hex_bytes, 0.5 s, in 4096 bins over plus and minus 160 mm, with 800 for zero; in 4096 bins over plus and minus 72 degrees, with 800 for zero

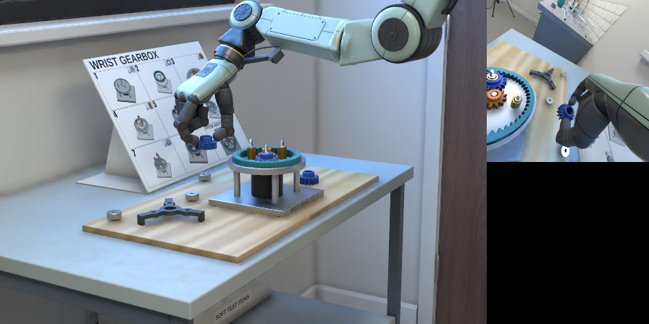R -80 343 1547, -3 100 -1, -80 -3 -60, 20, tips 22 28 129, 23 82 131, 8 53 79, -13 50 70. Camera 451, 0 24 97, 100 2 0

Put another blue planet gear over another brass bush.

C196915FC7FD80178FF4880180F7FA8097EB7F68008097F07FA8077F3
